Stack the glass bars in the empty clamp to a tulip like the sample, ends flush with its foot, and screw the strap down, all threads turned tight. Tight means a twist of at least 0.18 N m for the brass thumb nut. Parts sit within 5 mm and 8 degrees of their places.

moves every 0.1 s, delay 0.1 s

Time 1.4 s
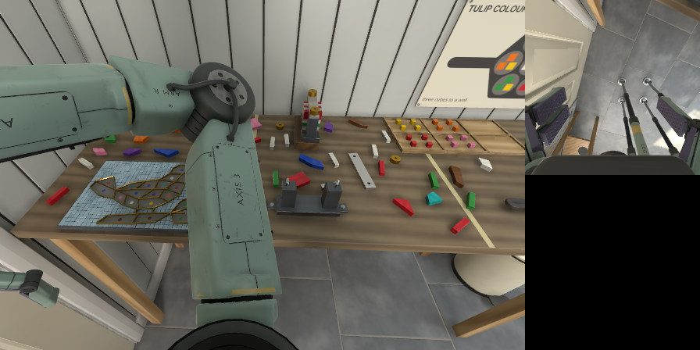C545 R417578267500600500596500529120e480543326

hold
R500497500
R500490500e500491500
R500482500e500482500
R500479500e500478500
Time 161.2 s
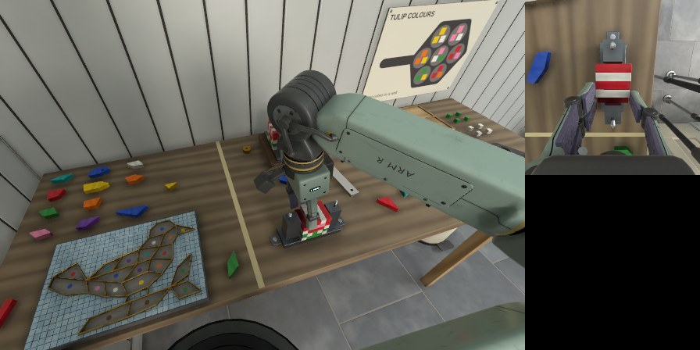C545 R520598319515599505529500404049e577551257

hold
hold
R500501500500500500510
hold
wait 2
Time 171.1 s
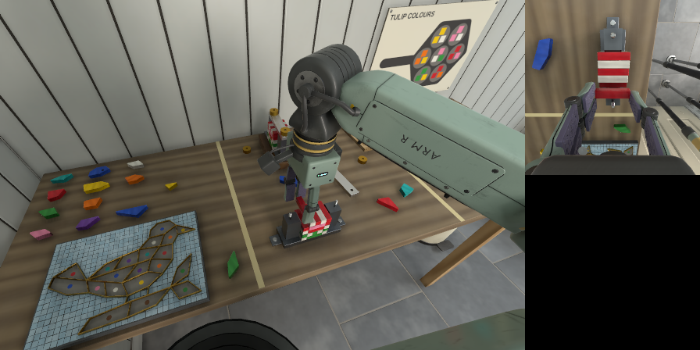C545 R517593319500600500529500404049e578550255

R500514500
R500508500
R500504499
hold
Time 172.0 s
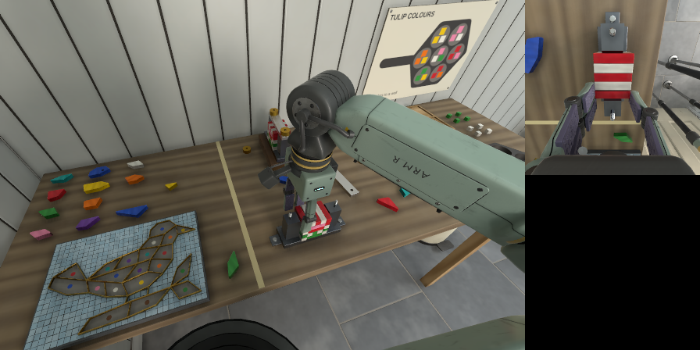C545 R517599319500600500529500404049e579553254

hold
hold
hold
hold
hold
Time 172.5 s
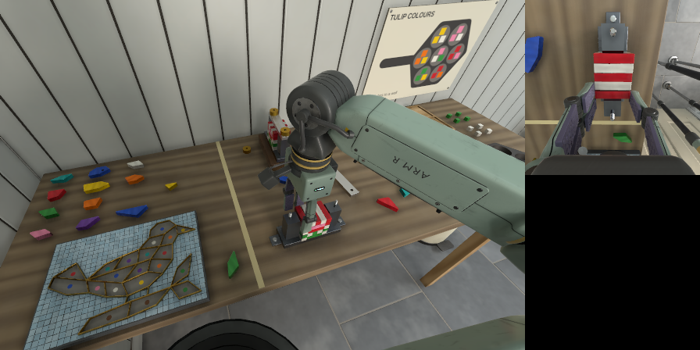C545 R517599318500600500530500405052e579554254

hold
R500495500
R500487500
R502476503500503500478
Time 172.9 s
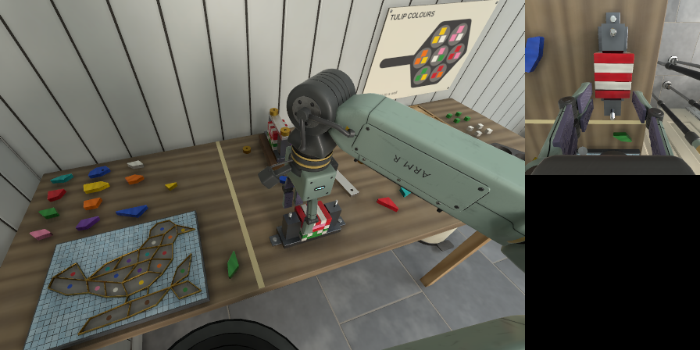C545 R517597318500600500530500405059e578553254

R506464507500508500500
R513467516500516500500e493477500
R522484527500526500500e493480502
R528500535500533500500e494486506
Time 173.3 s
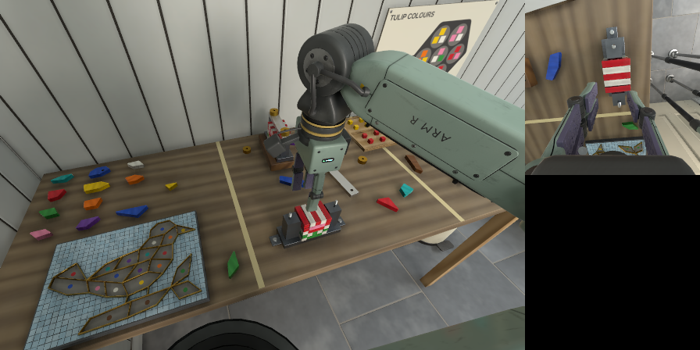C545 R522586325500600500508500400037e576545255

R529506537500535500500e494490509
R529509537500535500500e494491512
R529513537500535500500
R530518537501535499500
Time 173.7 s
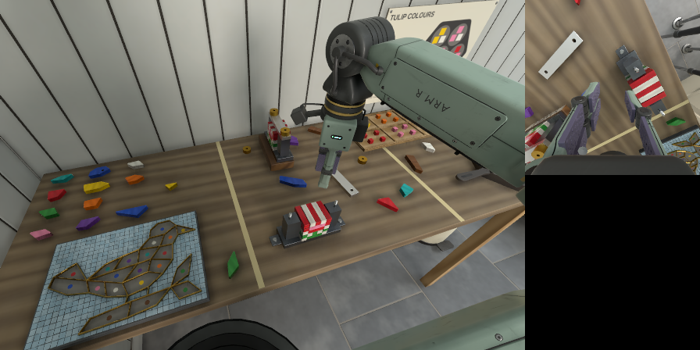C545 R535590340499600499458499409037e573541260

R529523537501535499500
R529525536501535499500e501518523
R529526536501535499500e501523525
R524523531501530500500
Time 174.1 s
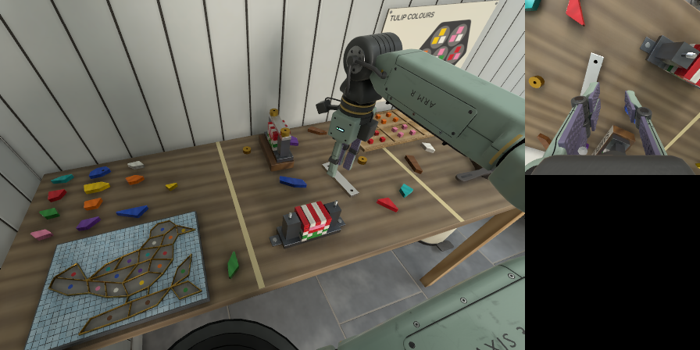C545 R547599355500600499420499441037e573547270

R517517523501522499500
R510509512501512499500
R504504505
hold
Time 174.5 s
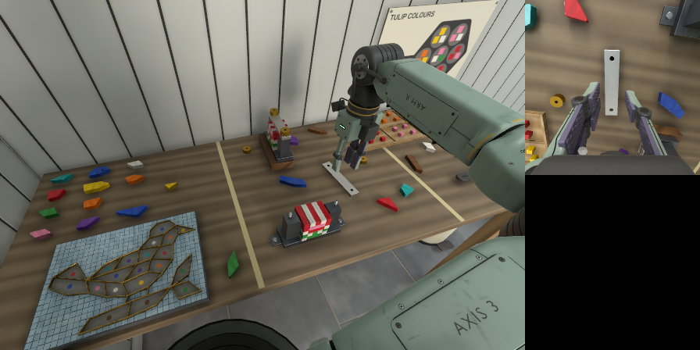C545 R552603362500600500409500459037e572548274

R500501500500500500500
hold
hold
R499505500
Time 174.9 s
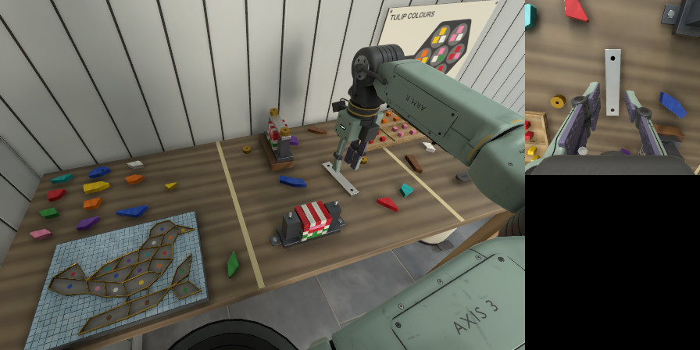C545 R552604362500600500409500459037e572549274

R499511500
R500520500
R500525500
R500521500
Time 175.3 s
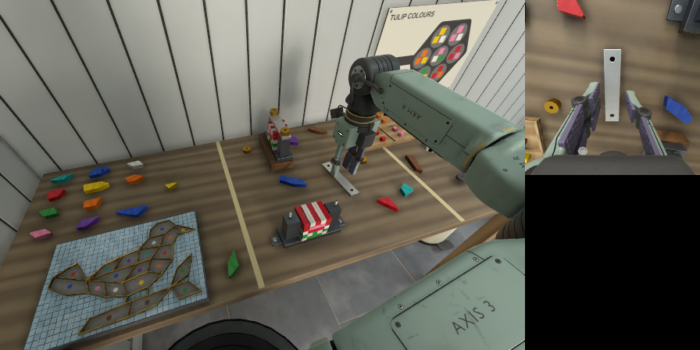C545 R552611362500600500409500459037e573552274

R500514500
R500506500
R500502500
hold
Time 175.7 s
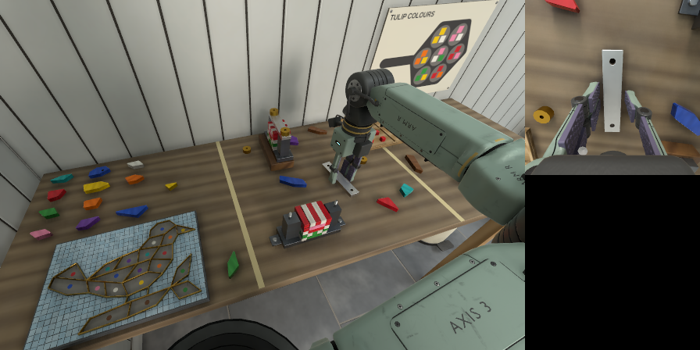C545 R552615362500600500409500459037e573554274

hold
R500500500500500500483
hold
hold
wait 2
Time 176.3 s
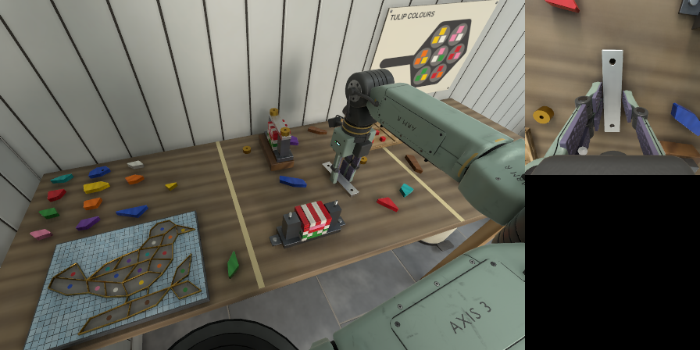C545 R552615362500600500409500459026e573554274

hold
R500500500500500500493
hold
hold
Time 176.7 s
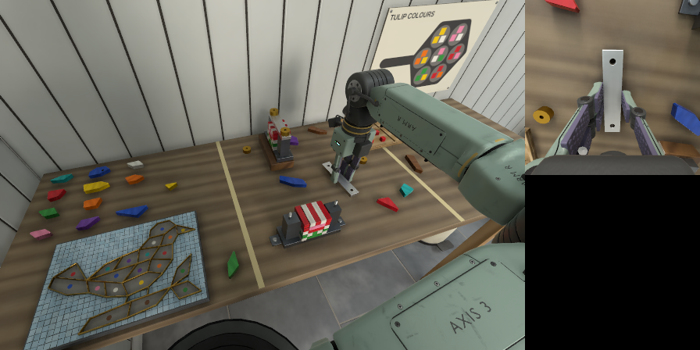C545 R552615362500600500409500459025e573554274

hold
R500496500
R500488500
R498476497500497500500
R493463493500491500500
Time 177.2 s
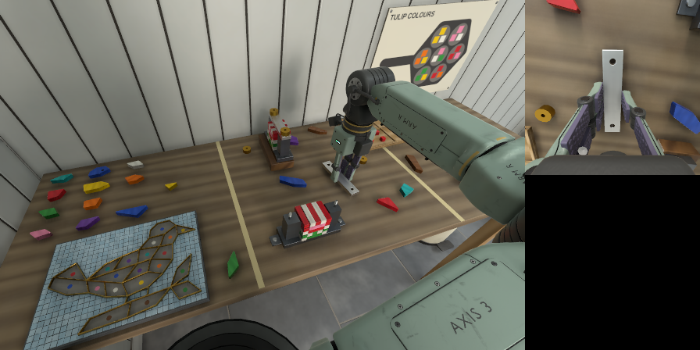C545 R552612362500600500409500459025e573551274

R487462486500482500500
R481471479500473500500
R477480474500467500500
R475484473499466500500
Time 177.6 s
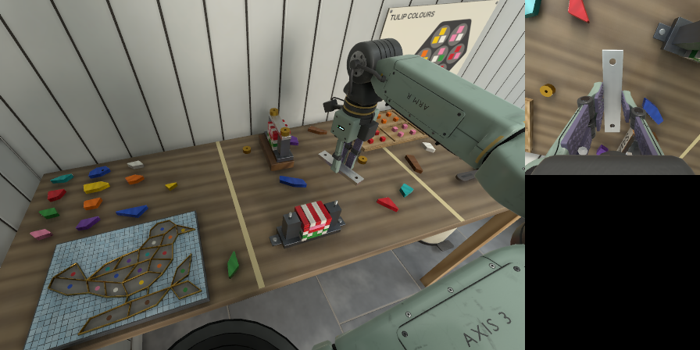C545 R545598355500600501425501434025e573547268

R475484473499466500500
R476484473499466500500
R476485473499466501500
R475487473499466501500
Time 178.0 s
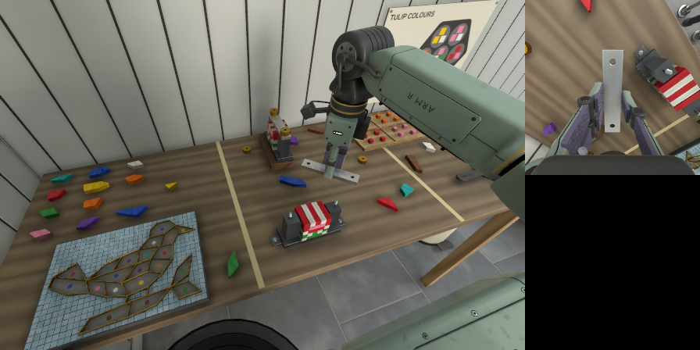C545 R535591343501600500466501406025e574546263

R476490473499466500500
R476494474500466500500
R480497478499471501500
R485499484499479501500e501502498
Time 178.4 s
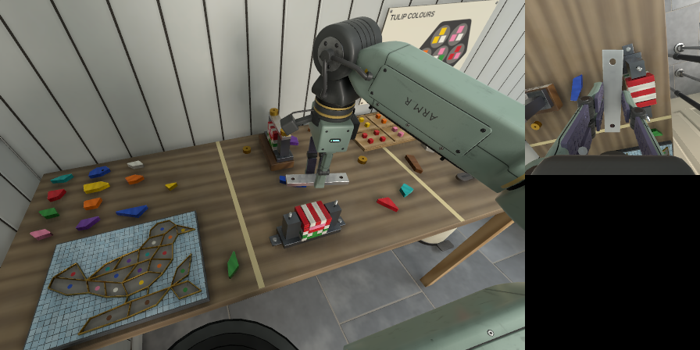C545 R525587333501600501514501401025e576549261

R491500491499488500500e500495496
Re499495498
hold
R500500500500500501500
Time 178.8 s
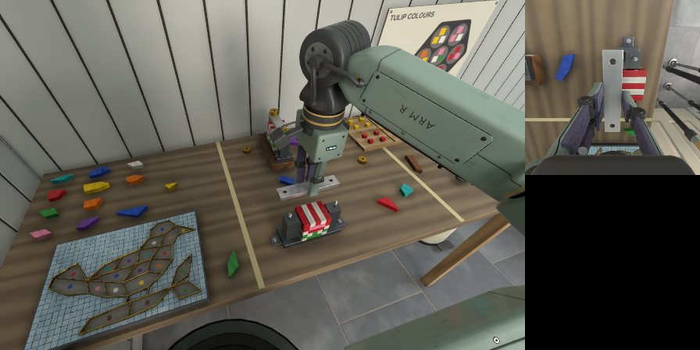C545 R522587329501600500529500404025e576548261

hold
hold
R502500494
R504501488
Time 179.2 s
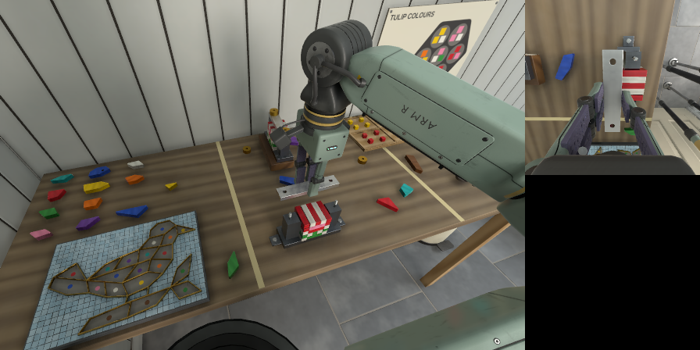C545 R522587329500600500529500404025e576548260

R506503481
R507505478
R505508485e503501482
R502511494e500495489
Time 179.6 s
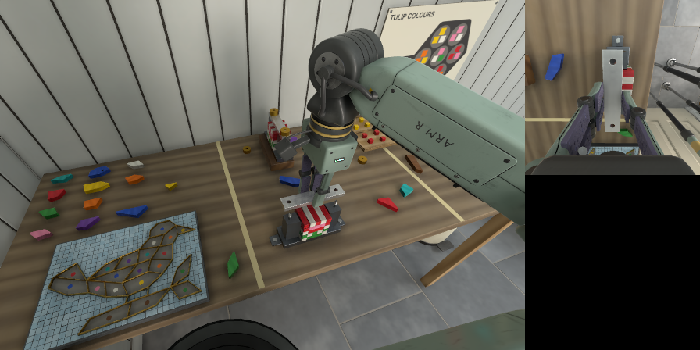C545 R524589322500600500529500404025e578551253

R500512500e498493494
R500512500500499500500e498494495
R500511500
R500509500
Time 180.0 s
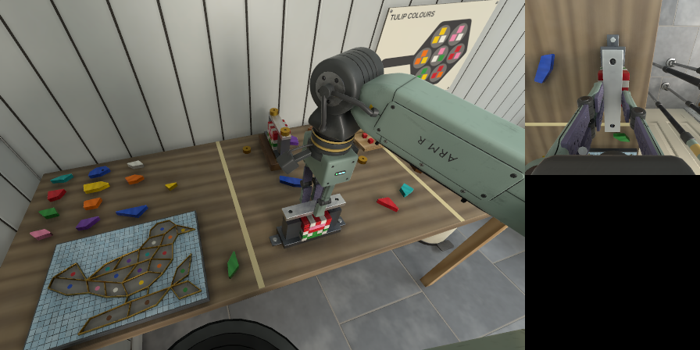C545 R524594321500600500530500405025e578549249

R500506500
hold
hold
R500500500500500500513
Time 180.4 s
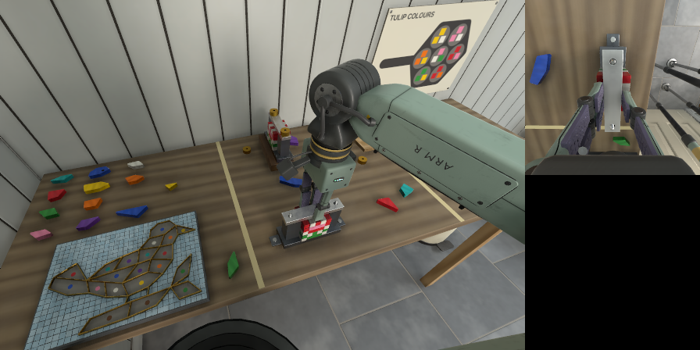C545 R524596321500600500530500405025e578550249

hold
hold
hold
hold
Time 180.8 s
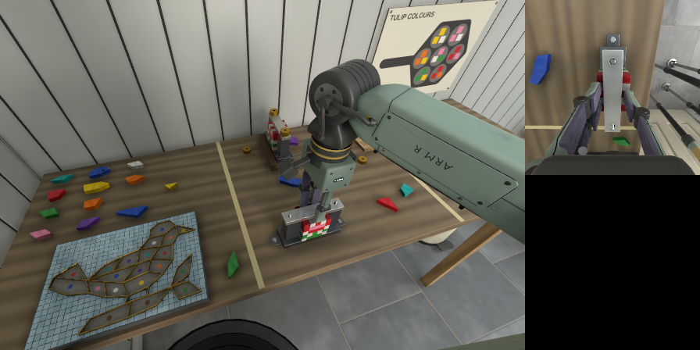C545 R524596321500600500530500405039e578550249

hold
R500496500
R500488500
R504480505
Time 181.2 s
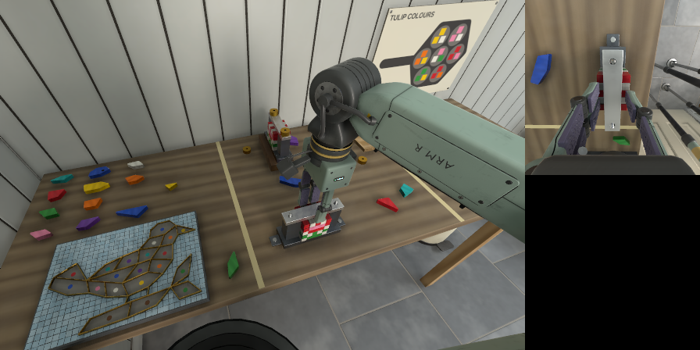C545 R524594321500600500530500405039e578549249

R512474514500498500500
R521479526500496500500
R529493536500494500500
R533506541500494499500
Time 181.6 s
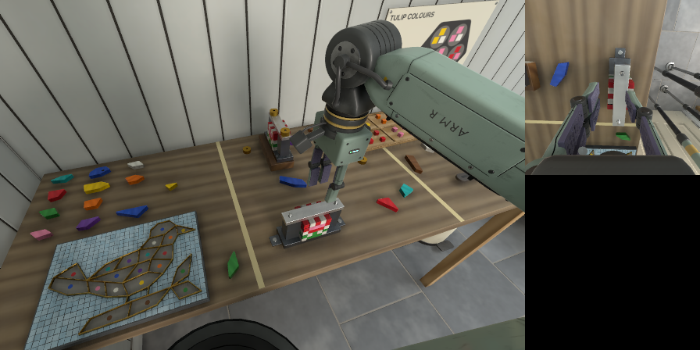C545 R531586328499600500534500406039e577547252

R534512543500494499500
R534513542500494499500
R534515541501494499500
R535516542501493499500
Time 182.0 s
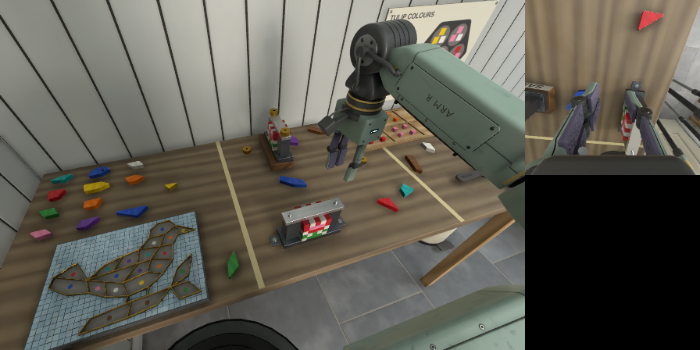C545 R547592348500600499543499410039e576552266

R534516542501493500500
R534516542501494500500
R534516542501494499500
R534516541501494499500
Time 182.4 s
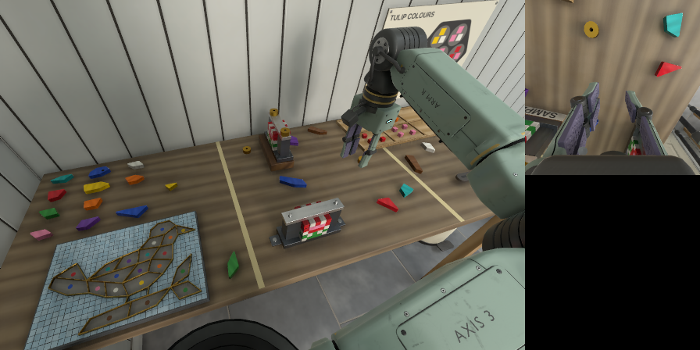C545 R561598365499600499551500414039e573557278

R533515540501494499500
R528513534501495499500
R520510525501496498500
R512506515
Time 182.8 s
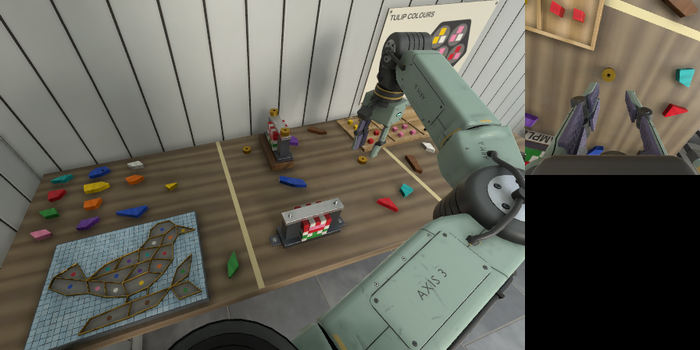C545 R572603379499600499557500418039e566559291

R505503506501499499500
hold
hold
hold
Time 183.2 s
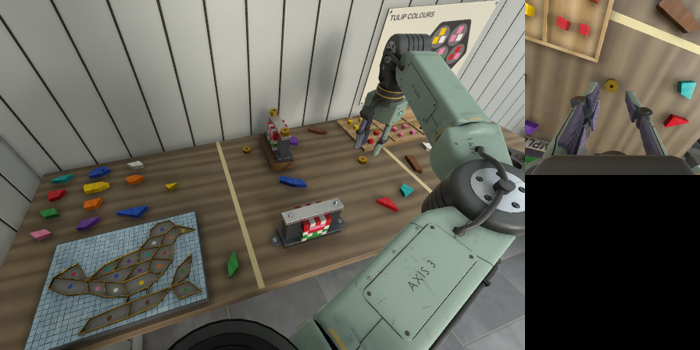C545 R574604380500600500558500418039e566560292

R500505501
R500512501500501500500
R500520501
R500524501
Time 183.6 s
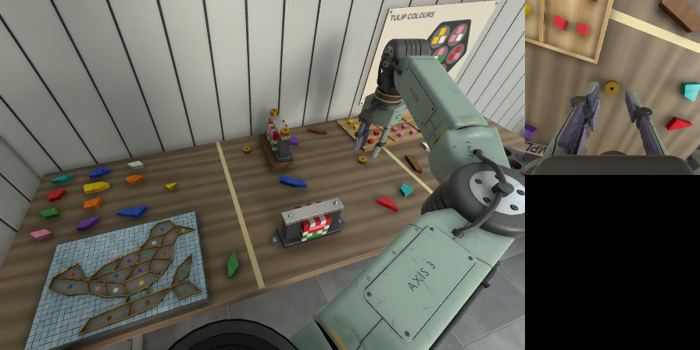C545 R574608381500600500557500418039e566562292

R499521500
R500515500
R500507500
hold
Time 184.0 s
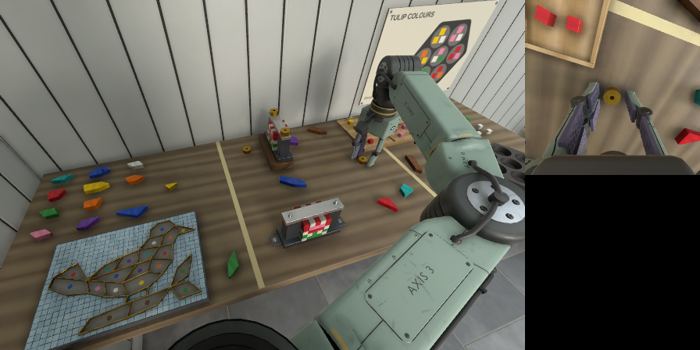C545 R574615381500600500557500418039e567565291

hold
hold
R500500500500500500479
hold
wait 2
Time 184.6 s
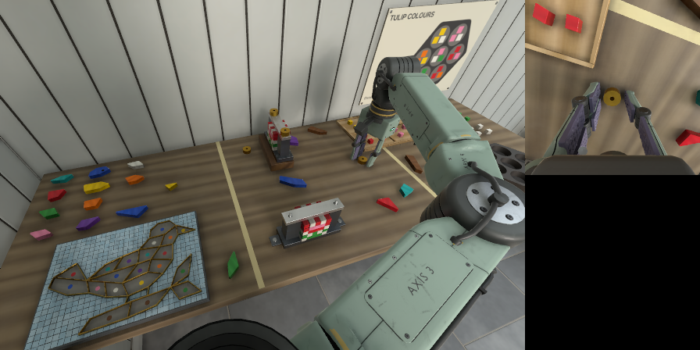C545 R574615381500600500557500418029e567565291

hold
hold
hold
R500500500500500500490
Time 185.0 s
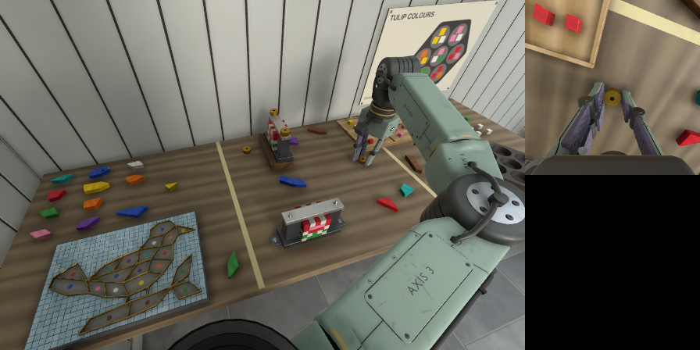C545 R574615381500600500557500418024e567565291

hold
hold
R500495500
R500487500
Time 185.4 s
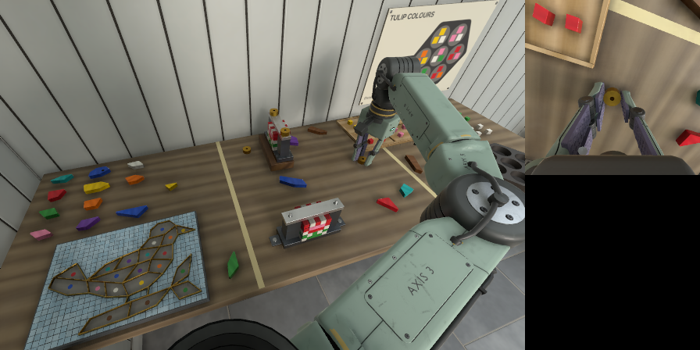C545 R574615381500600500557500418024e567565291

R497475496500498500500
R492464488500494500500
R485463477500488500500
R477471465500481500500
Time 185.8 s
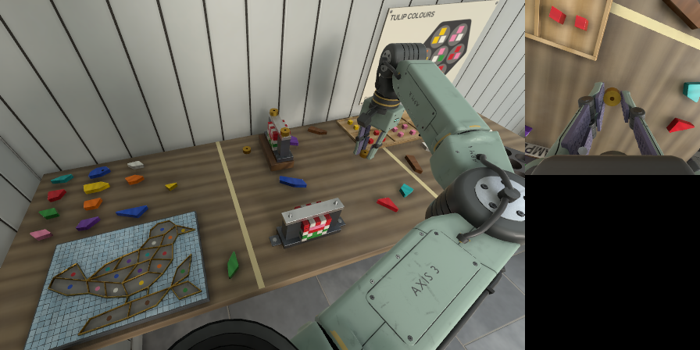C545 R572605378500600500560500420024e567561290

R471478457500477500500e515481462
R470481454499475501500e512477459
R469482454499475501500
R469483455499475501500
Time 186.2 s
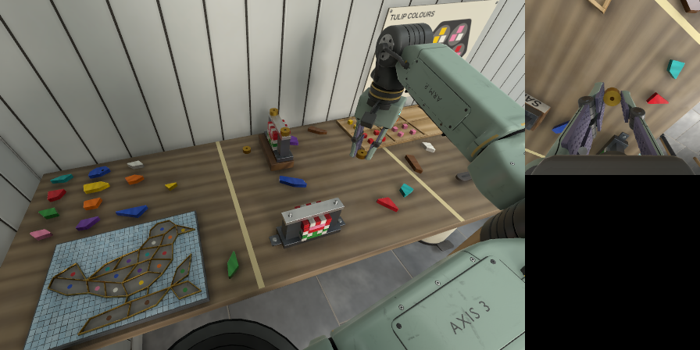C545 R561595362501600501582500442024e573552274

R469482454499475501500
R470482454499476501500
R470482455499476501500
R470483456498476501500
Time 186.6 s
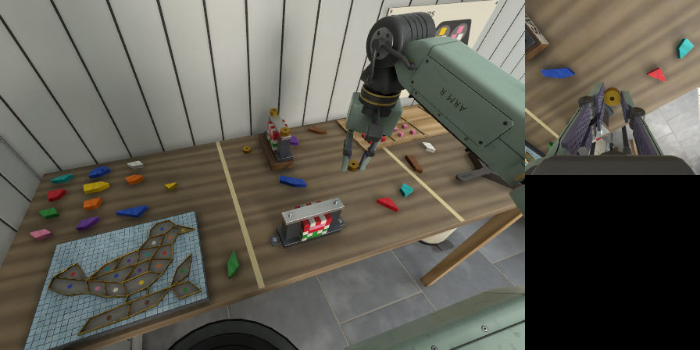C545 R547586341501600501598500478024e577549257

R475486463498479501500
R482490473499485500500
R490494485499492501500
R495497493499496501500
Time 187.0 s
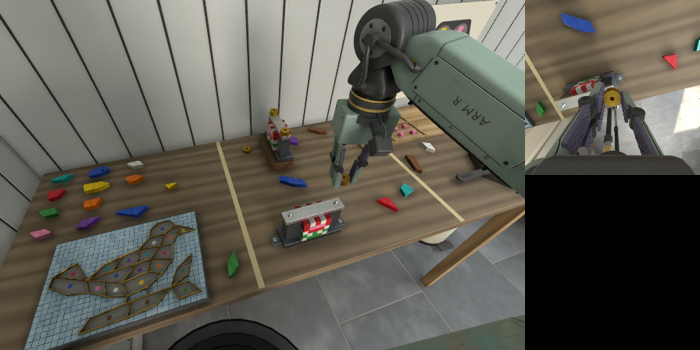C545 R537581327501600500600499505024e578549252

hold
R500500500500500500500
hold
R500503500e500497496
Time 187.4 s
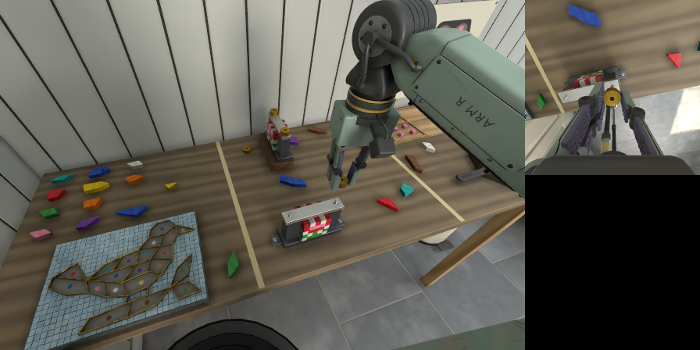C545 R537581326500600500600500506024e578550252

R500508498500499500500e500497493
R500515496500497500500e500496489
R500523495500497500500e501500487
R501523497500498500500e502504491
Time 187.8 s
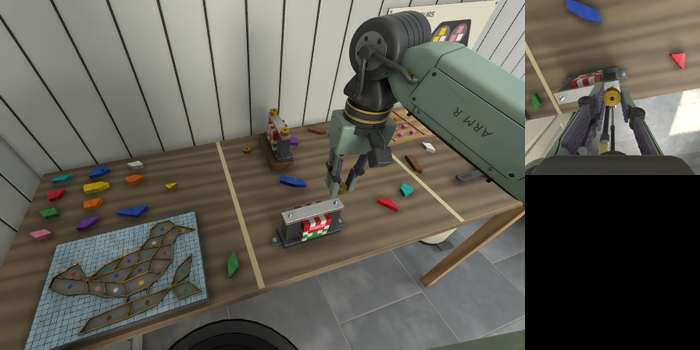C545 R537585325500600500600500509024e578549249

R500518498
R500511500
R500509500
R500506500
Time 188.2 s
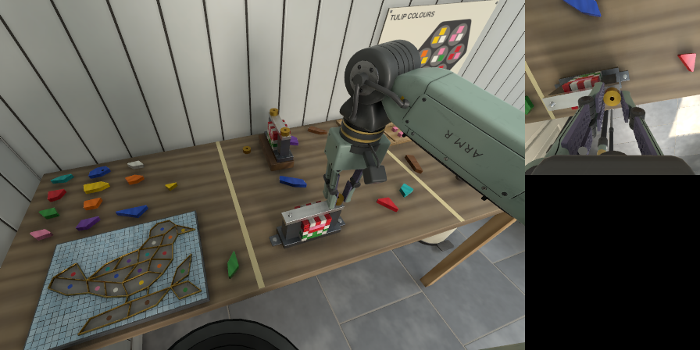C545 R537593325500600500600500510024e578551247

hold
hold
R500501500500523500500
R500501500500546500500
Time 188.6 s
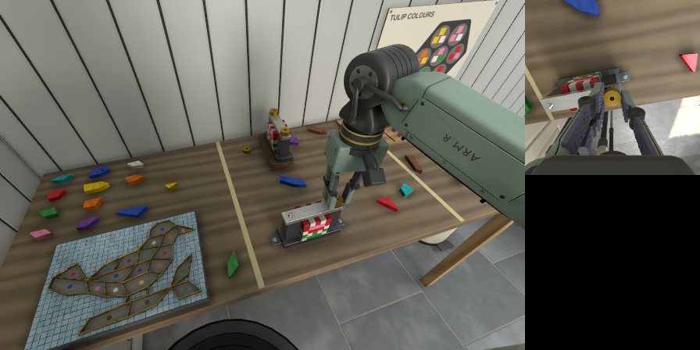C545 R537593325500600500600500498024e578550247

R500501500500556500500e491474490
R500501500500556500500e495486494
R500501500500558500500e498494497
R500501500500558500500e501501500
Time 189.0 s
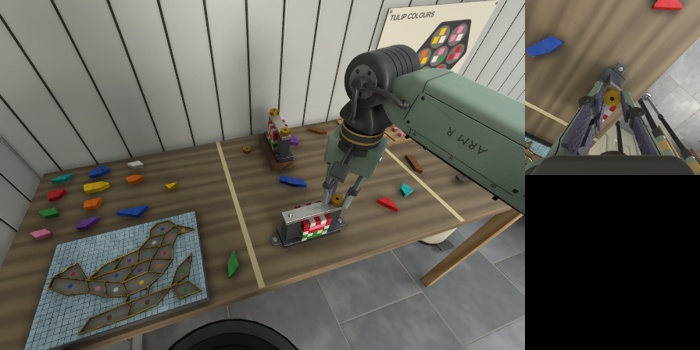C545 R537593325500600500574500433024e576544244

R499501500500557500500e501503501
R499501500500558500500e500500500
R499501500500557500500e501502501
R500501500500557500500e500500500
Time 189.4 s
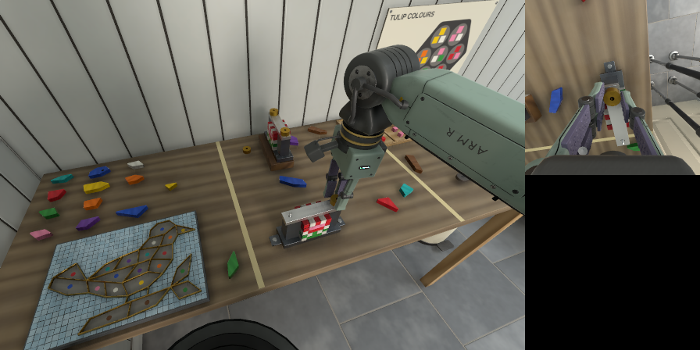C545 R537593324500600500500500400024e576544244

R500501501500557500500e501502500
R500501501500558500500e501503501
R500501501500557500500e500499500
R500501501500558500500e499497499
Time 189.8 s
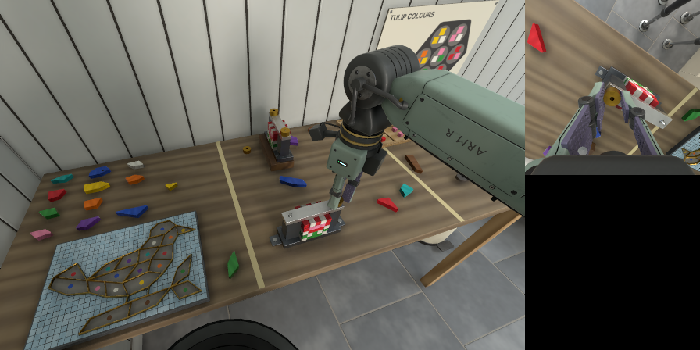C545 R537593325500600500420500440024e576544244

R500501501500557500500e498496499
R500501501500557500500e501502500
R500501501500557500500e501501500
R500501501500558500500e501501500
